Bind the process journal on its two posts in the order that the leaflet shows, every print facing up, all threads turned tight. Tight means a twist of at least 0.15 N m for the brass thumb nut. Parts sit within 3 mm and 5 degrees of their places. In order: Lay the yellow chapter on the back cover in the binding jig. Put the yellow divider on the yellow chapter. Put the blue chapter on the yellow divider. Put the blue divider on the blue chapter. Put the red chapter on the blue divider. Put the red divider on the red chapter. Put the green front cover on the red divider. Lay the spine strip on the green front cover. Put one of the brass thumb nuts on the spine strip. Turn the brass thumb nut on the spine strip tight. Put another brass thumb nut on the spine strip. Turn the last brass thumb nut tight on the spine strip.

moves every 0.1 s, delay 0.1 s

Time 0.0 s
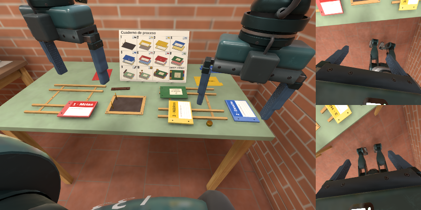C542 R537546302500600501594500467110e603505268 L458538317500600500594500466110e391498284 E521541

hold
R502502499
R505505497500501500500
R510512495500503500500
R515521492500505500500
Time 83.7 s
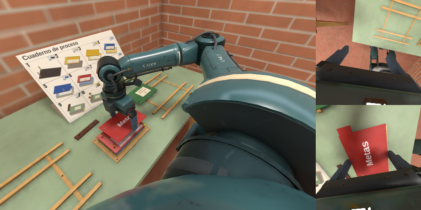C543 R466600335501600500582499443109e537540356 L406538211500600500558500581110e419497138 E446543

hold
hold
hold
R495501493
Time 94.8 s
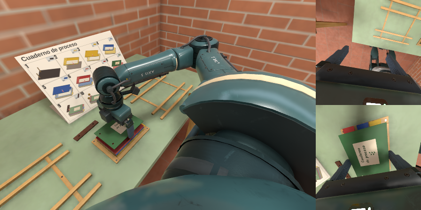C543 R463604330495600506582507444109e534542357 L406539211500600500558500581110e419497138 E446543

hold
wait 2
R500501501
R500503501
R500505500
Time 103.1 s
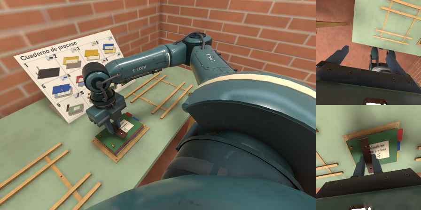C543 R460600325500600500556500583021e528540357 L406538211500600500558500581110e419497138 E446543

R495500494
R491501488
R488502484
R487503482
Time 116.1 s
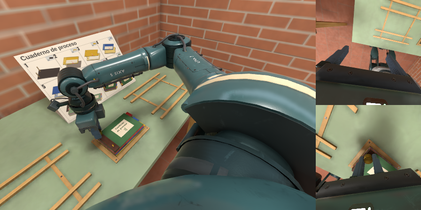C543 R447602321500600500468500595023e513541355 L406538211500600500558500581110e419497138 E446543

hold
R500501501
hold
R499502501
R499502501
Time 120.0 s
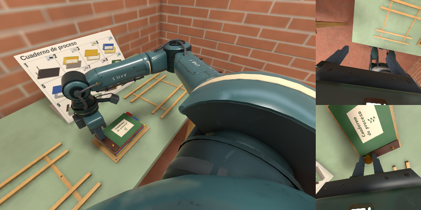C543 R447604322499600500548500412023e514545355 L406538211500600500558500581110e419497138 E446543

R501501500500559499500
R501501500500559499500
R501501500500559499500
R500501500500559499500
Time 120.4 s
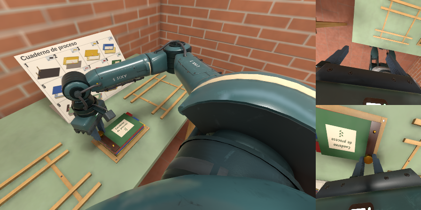C543 R447605322499600500461500408023e514546355 L406538211500600500558500581110e419497138 E446543

R500501500500559499500
R500501500500559499500e500501500
R500501500500559499500
R500501500500559499500
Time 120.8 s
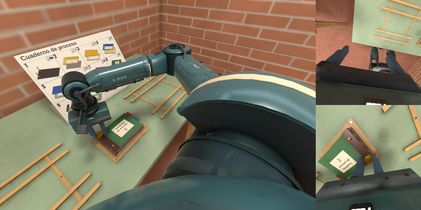C543 R447605322500600500401500483023e514548355 L406538211500600500558500581110e419497138 E446543

R500501500500559499500
R500501499500557499500e500502500
R500501499500549499500
R500501500500538499500
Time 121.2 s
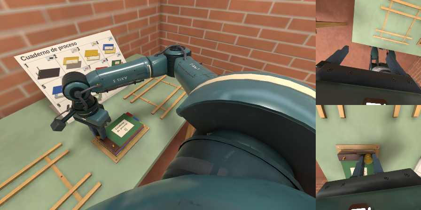C543 R447605322500600500416500555023e514549355 L406538211500600500558500581110e419497138 E446543

R500501500500521500500
R500501500500507500500
hold
hold
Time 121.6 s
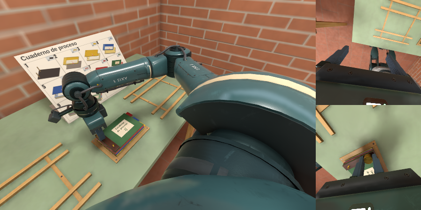C543 R447605322500600500434500575023e514549355 L406538211500600500558500581110e419497138 E446543

R500501500500499500510
R500501500500499500508
hold
R499500500500500500500
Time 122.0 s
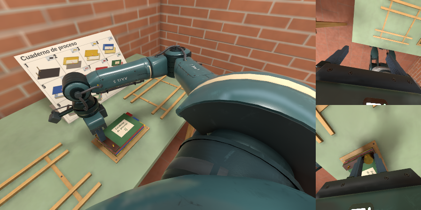C543 R447605322500600500434500575033e514549355 L406538211500600500558500581110e419497138 E446543

R499500500500498500500
R500499500500485500500
R500499500500470500500
R500499500500456500500
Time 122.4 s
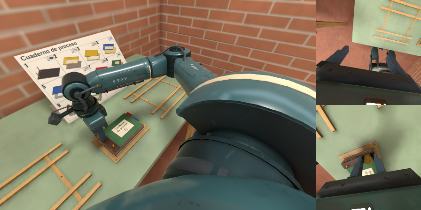C543 R447605322500600500419500558031e514549355 L406538211500600500558500581110e419497138 E446543

R500500500500446500500e500494501
R500500500499442500500
R500499500499441500500
R500499500500441501500
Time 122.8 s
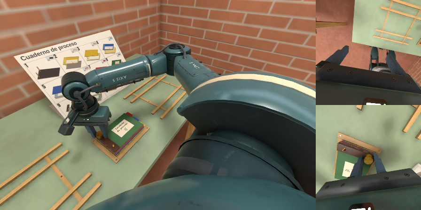C543 R447605322500600499403500478031e514547355 L406538211500600500558500581110e419497138 E446543

R500500500500441501500
R500500500500441500500
R500500500500441500500e498494500
R500500500500441500500
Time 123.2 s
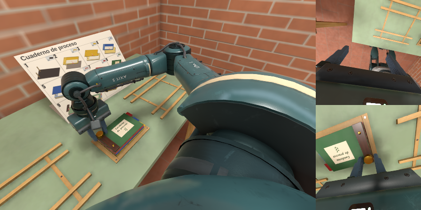C543 R447605322500600500456500410031e514546355 L406538211500600500558500581110e419497138 E446543

R500499500499441501500
R500500500499441500500
R500499500500441500500
R500499500500441501500
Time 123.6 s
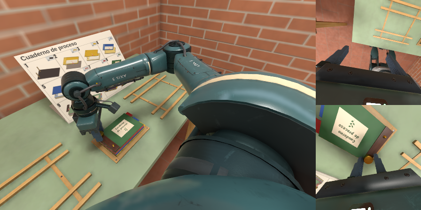C543 R447604322500600500543500410031e514545355 L406538211500600500558500581110e419497138 E446543

R500500500499441501500
R500500500500441500500e501495501
R500500500500441500500
R500499500500441500500
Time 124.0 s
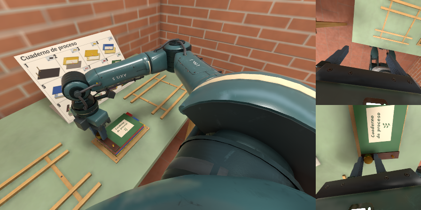C543 R447604322500600500597500477031e514544355 L406538211500600500558500581110e419497138 E446543

R500500500500441500500
R500499500500441500500
R500499500499441500500
R500500500499441500500e499496500
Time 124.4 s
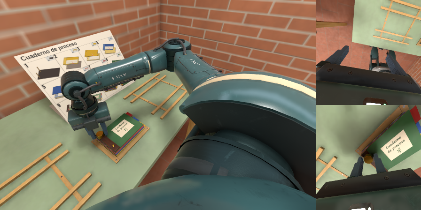C543 R447604322500600500579500561031e514544355 L406538211500600500558500581110e419497138 E446543

R500500500500441500500
R500499500500441501500
R500499500500443501500
R500500500500451500500
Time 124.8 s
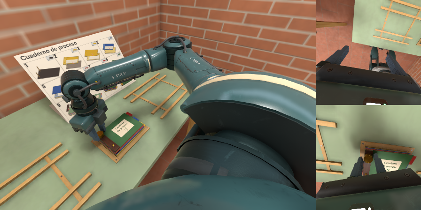C543 R447603322500600500503500600031e514542355 L406538211500600500558500581110e419497138 E446543

R500500500500462500485
R500500500500479500500
R500500500500493500500
hold
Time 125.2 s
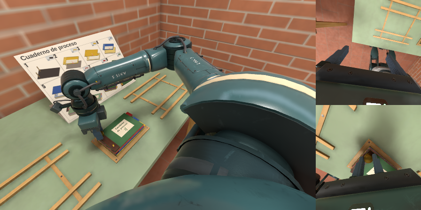C543 R447603322500600500467500594024e514542355 L406538211500600500558500581110e419497138 E446543

R500500500500503500500
R500500500500515500500e500498500
R500501500500530500490
R500501500500544500500
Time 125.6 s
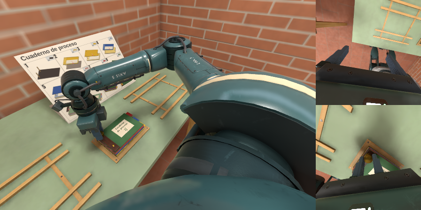C543 R447604322500600500490500599024e514543355 L406538211500600500558500581110e419497138 E446543

R500501500500554499500
R500501500500559499500e499500500
R500501500500559500500
R500501500500559500500
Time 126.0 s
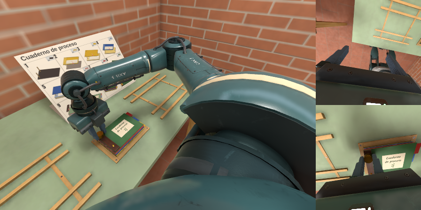C543 R447604322500600500575501566024e514543355 L406538211500600500558500581110e419497138 E446543

R500501500500560499500
R500501500500559499500
R500501500501559499500e499499500
R500501500501559499500
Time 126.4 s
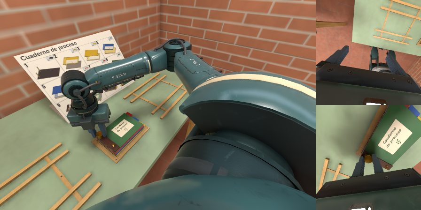C543 R447604322500600500600500493024e514544355 L406538211500600500558500581110e419497138 E446543

R500501500500559500500
R500501500500559500500
R500501500500559499500
R500501500500559499500
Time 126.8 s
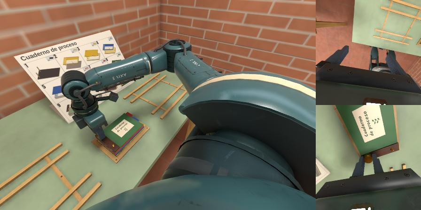C543 R447604322500600500557500418024e514545355 L406538211500600500558500581110e419497138 E446543

R500501500500559499500e499499500
R500501500500559500500
R500501500500559500500
R500501500500559499500
